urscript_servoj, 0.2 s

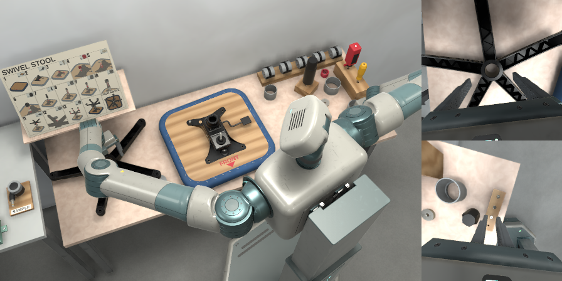R joints 56 99 -115 126 -129 42 -36, 207 -542 56, 0 0 -100, -98 20 0, 24. L joints 84 38 -118 59 103 -60 19, 712 418 92, 0 0 -100, 1 -100 0, 122. Torso joints 753. Base. Camera -286 512 1784, 42 -26 -87, -58 -82 -4
servoj([0.9840, 1.7276, -2.0035, 2.1916, -2.2466, 0.7372, -0.6251]) # right
rq_move(207) # right
servoj([1.4579, 0.6702, -2.0574, 1.0351, 1.7946, -1.0491, 0.3354]) # left
rq_move(12) # left
set_torso([0.753])
set_base([0.000, 0.000, 0.0000])

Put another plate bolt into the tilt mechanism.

servoj([0.9842, 1.7227, -2.0052, 2.1930, -2.2528, 0.7391, -0.6161]) # right
set_base([0.000, 0.000, 0.0006])
